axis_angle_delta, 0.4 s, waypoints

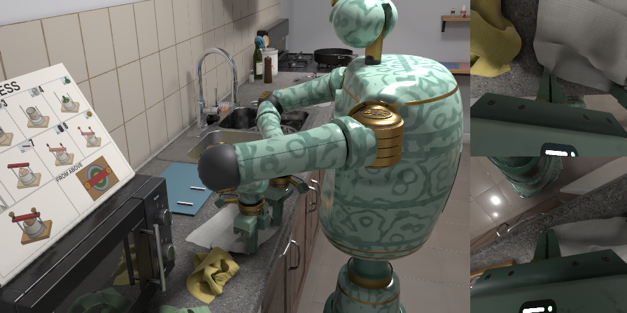R 270 -35 20, 3 4 -100, 32 95 5, 2. L 320 114 21, 1 -6 -100, -31 -95 6, 2. Base. Camera 128 1126 726, 20 -90 -39, -98 -21 -4

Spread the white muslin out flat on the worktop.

right position: 0.0 0.0 -0.5; rotation: -0.60 0.80 0.00 1.4; gripper: 0.4
left position: 0.0 0.0 -0.7; rotation: 0.99 0.15 0.02 2.2; gripper: 0.0
base: 0.0 0.0 0.0
